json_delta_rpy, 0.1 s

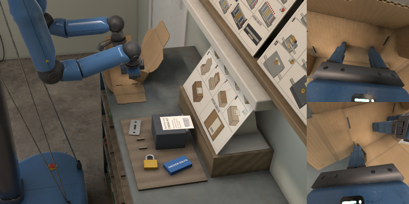R 485 -31 56, 15 50 -85, 2 86 51, 0. L 461 113 16, 13 0 -99, 2 100 0, 66. Base. Camera 160 -1668 1124, 20 79 -59, 97 -22 3

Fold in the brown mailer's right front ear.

{"right": {"position": {"x": -13.2, "y": -17.7, "z": -0.3}, "rotation": {"roll": -2.3, "pitch": 0.3, "yaw": -0.1}}}
